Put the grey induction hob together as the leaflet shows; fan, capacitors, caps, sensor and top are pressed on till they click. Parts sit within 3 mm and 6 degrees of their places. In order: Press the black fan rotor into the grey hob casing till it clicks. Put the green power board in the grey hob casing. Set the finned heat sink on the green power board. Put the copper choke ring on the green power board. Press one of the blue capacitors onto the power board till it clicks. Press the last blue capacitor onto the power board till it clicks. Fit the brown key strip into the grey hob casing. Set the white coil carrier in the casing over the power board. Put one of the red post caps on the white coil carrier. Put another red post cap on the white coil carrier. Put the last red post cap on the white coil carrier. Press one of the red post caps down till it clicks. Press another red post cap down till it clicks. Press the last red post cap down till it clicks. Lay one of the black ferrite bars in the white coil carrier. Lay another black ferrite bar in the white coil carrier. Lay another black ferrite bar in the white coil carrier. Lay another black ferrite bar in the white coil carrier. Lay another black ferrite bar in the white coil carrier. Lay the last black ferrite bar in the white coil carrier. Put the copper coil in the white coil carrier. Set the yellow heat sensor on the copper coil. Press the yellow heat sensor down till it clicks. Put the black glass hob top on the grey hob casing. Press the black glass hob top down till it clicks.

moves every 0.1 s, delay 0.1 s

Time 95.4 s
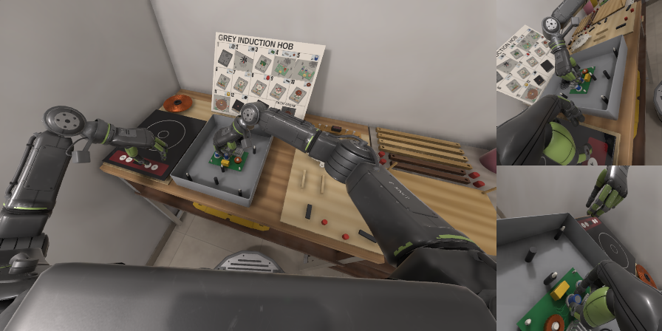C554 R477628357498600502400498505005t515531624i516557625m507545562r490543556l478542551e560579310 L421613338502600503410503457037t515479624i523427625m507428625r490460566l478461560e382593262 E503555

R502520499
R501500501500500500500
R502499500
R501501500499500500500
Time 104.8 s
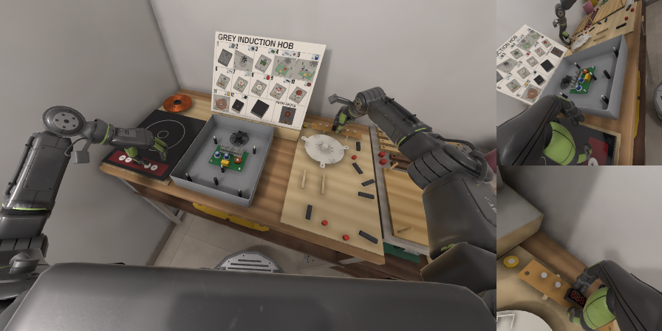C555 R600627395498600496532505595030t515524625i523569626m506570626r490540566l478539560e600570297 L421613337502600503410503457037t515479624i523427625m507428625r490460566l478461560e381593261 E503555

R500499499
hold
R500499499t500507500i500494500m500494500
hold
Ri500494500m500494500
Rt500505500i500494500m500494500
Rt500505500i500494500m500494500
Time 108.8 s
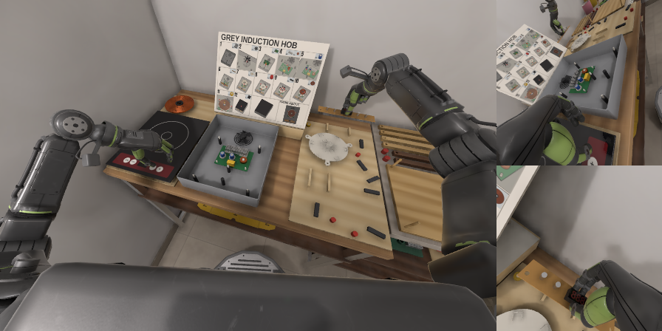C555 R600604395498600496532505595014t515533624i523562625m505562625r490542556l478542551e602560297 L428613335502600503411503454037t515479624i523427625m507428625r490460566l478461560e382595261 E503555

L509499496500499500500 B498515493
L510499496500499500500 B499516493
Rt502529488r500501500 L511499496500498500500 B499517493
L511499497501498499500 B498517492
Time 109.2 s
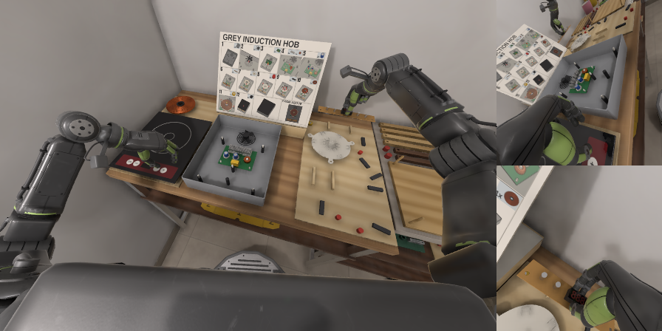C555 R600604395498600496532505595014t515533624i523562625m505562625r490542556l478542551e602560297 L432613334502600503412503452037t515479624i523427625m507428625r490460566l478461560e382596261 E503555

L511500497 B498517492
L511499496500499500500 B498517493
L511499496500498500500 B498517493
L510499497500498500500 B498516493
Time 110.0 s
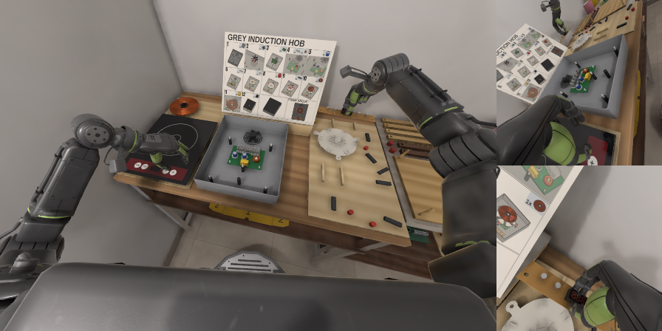C555 R600604395498600496532505595014t514533624i523562625m505562625r490543556l478542551e603560297 L441613332502600503415503448037t515479624i523427625m507428625r490460566l478461560e385598262 E503555

L509499496500499500500 B498514494
L509499497500499500500 B499513494
L507499498500498500500 B499512494
L507499498 B499511495
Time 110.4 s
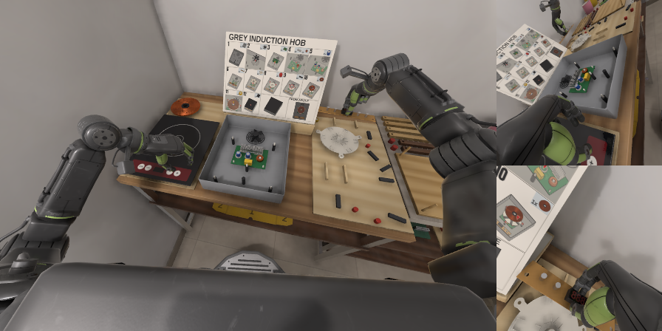C555 R600604395498600496532504595014t514533624i523562625m505562625r490543556l478542551e603560297 L445613331502600503416503447037t515479624i523427625m507428625r490460566l478461560e386599264 E503555

L507499498 B499510496
L506499498 B499509496
L505499498500499500500 B499508496
L504499498 B499506497
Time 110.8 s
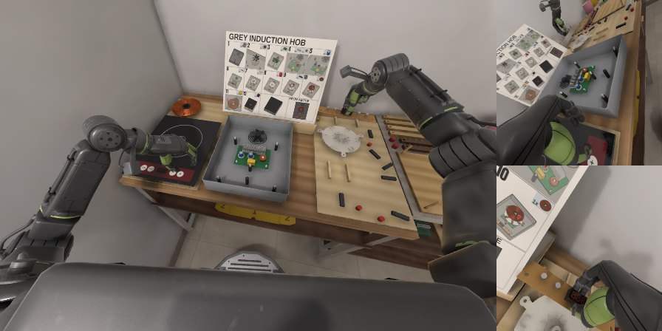C555 R600604395498600496532505595014t514533624i523562625m505562625r490543556l478542551e603560297 L448613331502600503416503446037t515479624i523427625m507428625r490460566l478461560e387600264 E503555

L503499498 B500505498
R500499499
L501499499 B500502499
hold
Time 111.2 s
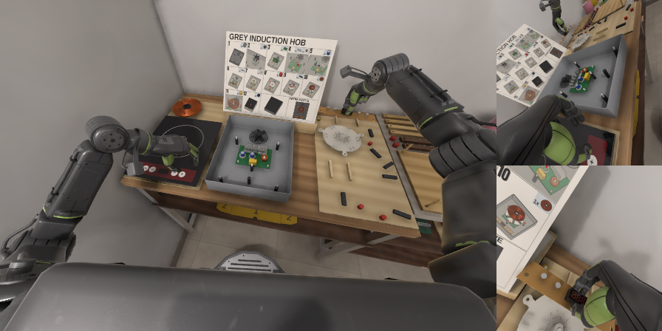C555 R600604395498600496532505595014t514533624i523562625m505562625r490543556l478542551e603560297 L449613331502600503417503445037t515479624i523427625m507428625r490460566l478461560e388600265 E503555

L501499499
hold
hold
R499499497
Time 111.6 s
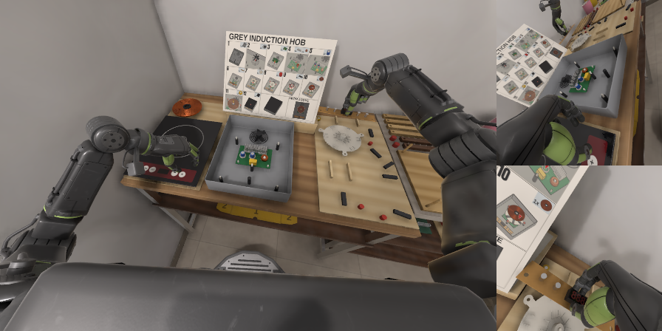C555 R600604395498600496532505595014t514533624i523562625m505562625r490543556l478542551e603560297 L449613331502600503416503445037t515479624i523427625m507428625r490460566l478461560e388600265 E503555

R495497484
R489496469500499500500
R483497458
R476498454500499500500
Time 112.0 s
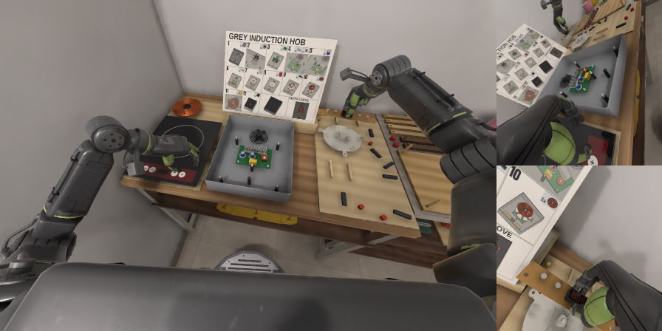C555 R598604389498600496531504595014t514533624i523562625m505562625r490543556l478542551e609561292 L449613331502600503416503445037t515479624i523427625m507428625r490460566l478461560e388600264 E503555

R467498456500498500500
R459498461
R455498466499498501500e504499495
R453499469499498501500
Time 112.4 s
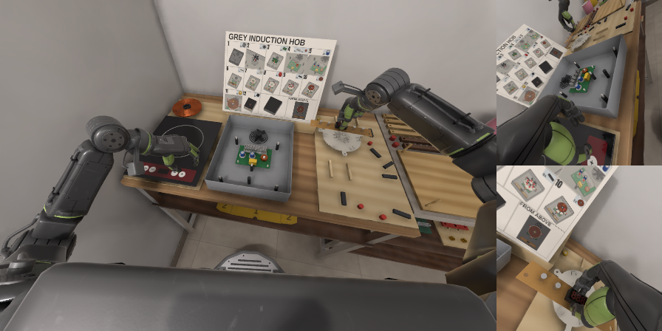C555 R584603371498600497530503595014t514533624i523562625m505562625r490543556l478542551e617563283 L449613331502600503416503445037t515479624i523427625m507428625r490460566l478461560e388600265 E503555

R452498471499498501500
R451499472499498500500
R450498474500498500500
R450499475500498500500e484503518
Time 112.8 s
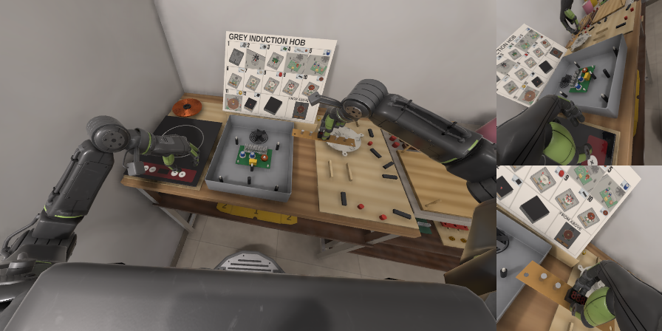C555 R561604357498600496526504596014t514533624i523562625m505562625r490543556l478542551e614565286 L449613331502600503416503445037t515479624i523427625m507428625r490460566l478461560e388600265 E503555

R451499475499498500500
R451498474499498500500
R451498474500498501500
R451499474500498501500
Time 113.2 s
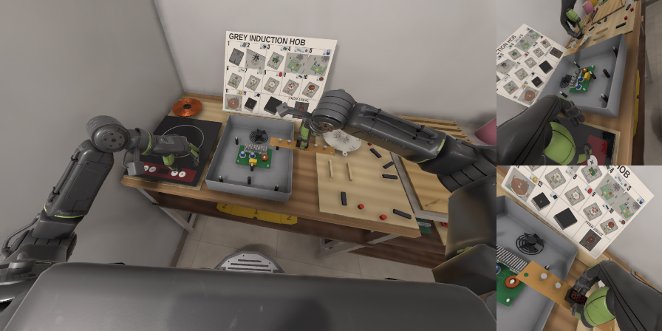C555 R540603346498600496524504597014t514533624i523562625m505562625r490543556l478542551e604567295 L449613331502600503416503445037t515479624i523427625m507428625r490460566l478461560e388600265 E503555

R451500474499498500500e465504524
R451501475499498500500e461501524
R452503475500498500500e461493523
R453507475500498500500e460481523
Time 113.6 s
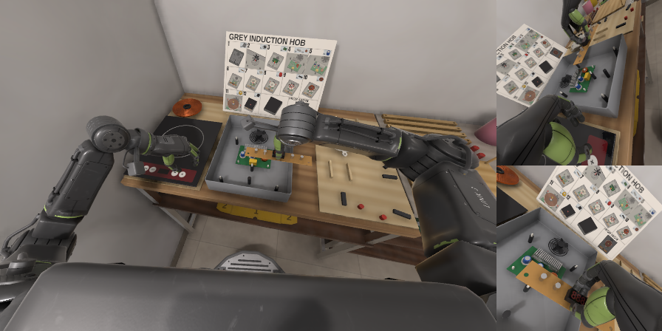C555 R522604337498600495521505598014t514533624i523562625m505562625r490543556l478542551e592568303 L449613331502600503416503445037t515479624i523427625m507428625r490460566l478461560e388600265 E503555

R455513476e459481520
R461520479500499500500e462487515
R476523486e475494508
R491523493499499501500e490502502
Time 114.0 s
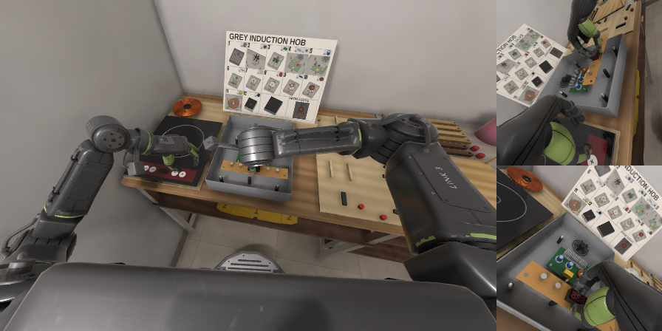C555 R501611327499600496519504598014t514533624i523562625m505562625r490543556l478542551e573561312 L449613331502600503416503445037t515479624i523427625m507428625r490460566l478461560e389600265 E503555

R499513498
R501504499
R501499499
hold
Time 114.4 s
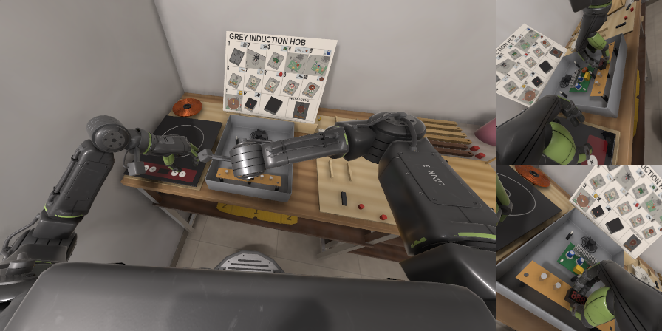C555 R500616326498600495519505598014t514533624i523562625m505562625r490543556l478542551e572562312 L449613331502600503416503445037t515479624i523427625m507428625r490460566l478461560e389600265 E503555

R501499499501500500500
R501499498502500500500
R502500497503501500500
R502501497503501500500
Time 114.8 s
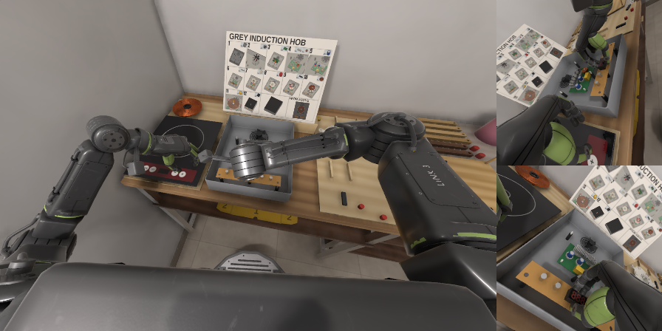C555 R500617326498600496519504598014t514533624i523562625m505562625r490543556l478542551e572562312 L449613331502600503416503445037t515479624i523427625m507428625r490460566l478461560e389600265 E503555

R501501497503501500500
R501502497
R501503498
R501503499
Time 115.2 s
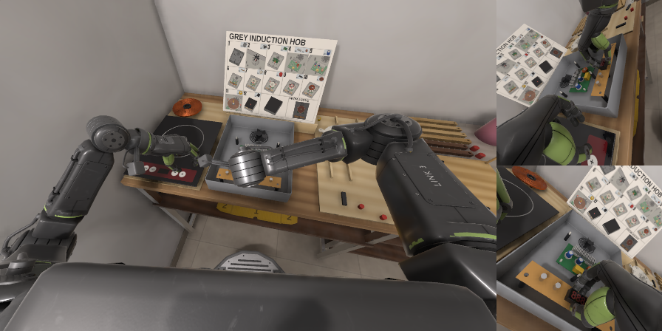C555 R500618325499600500520500598014t514533624i523562625m505562625r490543556l478542551e571563312 L449613331502600503416503445037t515479624i523427625m507428625r490460566l478461560e389600265 E503555

R501503499
R501503499
R501504499
R501504499
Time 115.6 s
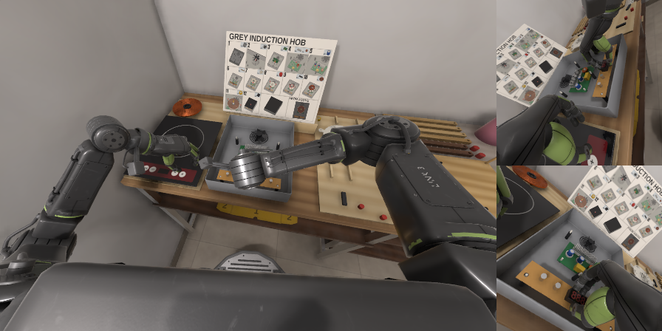C555 R500619325499600500520500598014t514533624i523562625m505562625r490543556l478542551e571564312 L449613331502600503416503445037t515479624i523427625m507428625r490460566l478461560e389600265 E503555

R501503499t504528488i498483494
R501502499
R501502499
R500502499
